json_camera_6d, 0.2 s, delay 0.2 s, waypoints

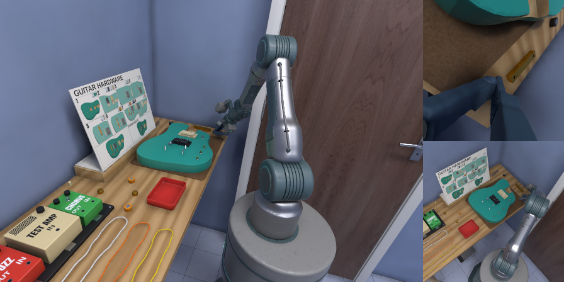R 26 -48 1284, -49 43 76, -23 -90 37, 0. Base. Camera 575, 9 -88 -47
{"arm": {"position": [0.026, -0.048, 1.284], "rotation": [-0.841, -0.009, -0.541, -0.227, -0.902, 0.368], "gripper": 0.000}, "base": [0.000, 0.000, 0.000]}

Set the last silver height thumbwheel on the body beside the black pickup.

{"arm": {"position": [0.043, -0.047, 1.294], "rotation": [-0.863, -0.030, -0.505, -0.197, -0.900, 0.389], "gripper": 0.000}, "base": [0.000, 0.000, 0.000]}
